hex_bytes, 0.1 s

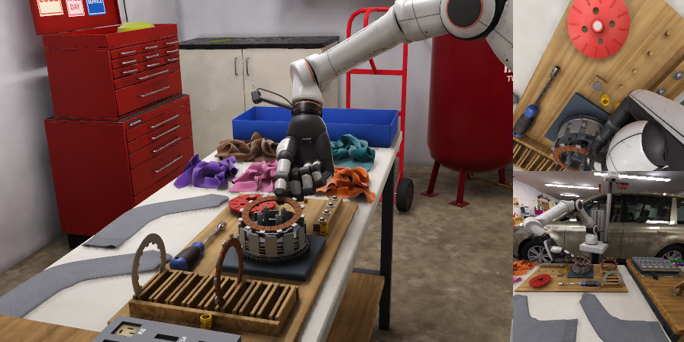R 34 387 1060, -30 26 -92, 16 96 22, 0, tips 22 57 176, 23 76 178, 9 64 89, -15 61 80, -31 60 72. Base. Camera 506, -1 30 95, 100 4 0

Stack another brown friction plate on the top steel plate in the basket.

7FF83380E800800800FFF800800800800800800800800800800800800800800800800800800
